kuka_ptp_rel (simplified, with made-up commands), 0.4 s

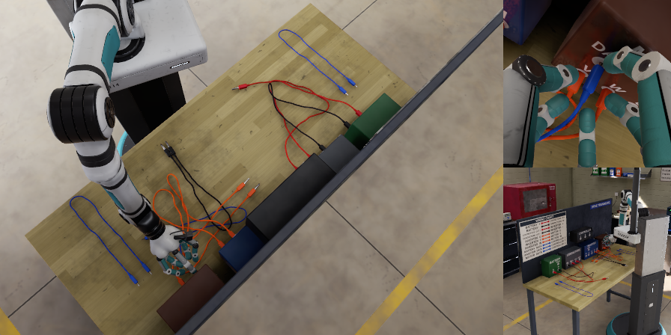R joints 16 63 109 -43 -41 115, 641 -46 107, 67 28 -68, 17 -96 -22, 38, tips 0 -27 146, 37 -12 150, 16 22 146, -16 22 147, -26 -8 146. Torso joints 932. Base. Camera 783 58 1351, -27 15 -95, 37 93 4

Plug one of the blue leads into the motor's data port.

PTP_REL {A1 0.04, A2 0.06, A3 -0.11, A4 -0.09, A5 0.03, A6 0.06}
GRIP(23.2)
SET_thumb({thumb_x 0.0, thumb_y 8.2, thumb_z 0.0})
SET_index({index_x -7.9, index_y 3.3, index_z -1.3})
SET_middle({middle_x -5.4, middle_y -7.8, middle_z -0.2})
SET_ring({ring_x 5.1, ring_y -7.0, ring_z -0.5})
SET_little({little_x 8.1, little_y 2.2, little_z 0.4})
